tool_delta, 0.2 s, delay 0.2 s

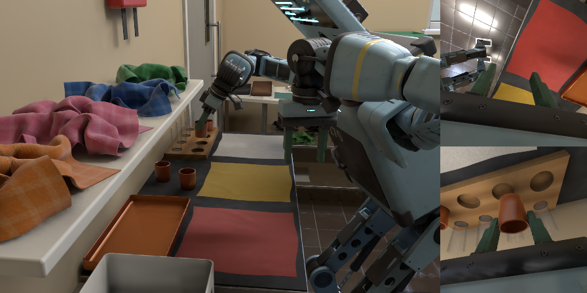R -73 405 1343, -50 86 7, -15 -1 -99, 47. L 174 310 788, 0 100 -1, -100 0 -7, 59. Base. Camera 498, 0 34 94, 100 1 0

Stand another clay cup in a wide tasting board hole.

R496430503500500500492 L500500500 B500500500
